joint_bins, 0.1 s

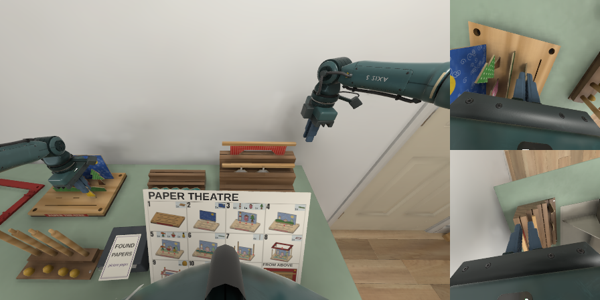R joints 106 36 -117 67 -71 80 -63, 579 -281 278, 0 0 -100, -100 1 0, 13. L joints 81 54 -115 48 109 -63 -99, 505 530 84, 0 -1 -100, -100 -1 0, 2. Torso joints 470. Base. Head 0 41. Camera 113 0 625, 75 0 -66, 0 -100 0

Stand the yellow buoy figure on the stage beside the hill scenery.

128 128 128 128 128 128 128 30 128 129 128 129 128 128 129 1 128 128 128 128 128 128
